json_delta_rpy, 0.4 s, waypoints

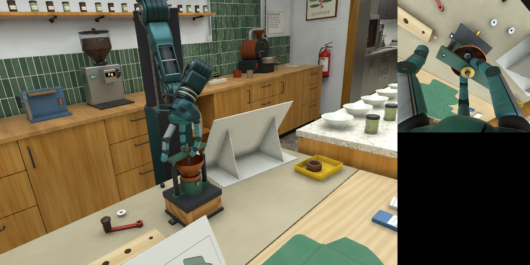R 493 61 1028, 2 -6 -100, -61 79 -6, 68, tips 0 -81 152, 21 12 159, -18 10 158. Base. Camera 1247 50 1334, -95 7 -32, 10 99 -8

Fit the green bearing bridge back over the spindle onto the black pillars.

{"arm": {"position": {"x": -0.4, "y": 0.2, "z": -9.7}, "grip": 0.36, "index": {"index_x": -15.5, "index_y": -9.3, "index_z": -5.8}, "middle": {"middle_x": 14.8, "middle_y": -8.3, "middle_z": -6.1}}, "base": {"forward": 0.1, "left": 0.0, "turn_left": 0.0}}
